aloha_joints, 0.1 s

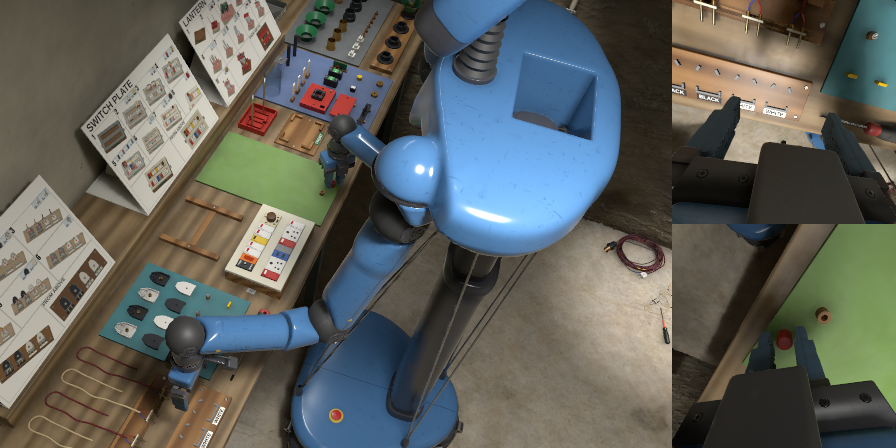R joints 24 -19 116 0 -97 -154, 297 -311 29, 0 0 -100, 76 65 0, 26. L joints 37 10 104 0 -114 -36, 405 456 127, 0 0 -100, 0 -100 0, 94. Torso joints 762. Base. Camera 84 985 1508, 9 -61 -79, -95 -28 11
[0.638, 0.173, 1.817, 0.002, -1.988, -0.636, 1.00, 0.413, -0.335, 2.025, 0.001, -1.686, -2.691, 0.28, 0.762, 0.000, 0.000, 0.000]

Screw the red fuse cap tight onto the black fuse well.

[0.638, 0.173, 1.817, 0.002, -1.988, -0.636, 1.00, 0.413, -0.336, 2.026, 0.001, -1.685, -2.691, 0.24, 0.762, 0.000, 0.000, 0.000]
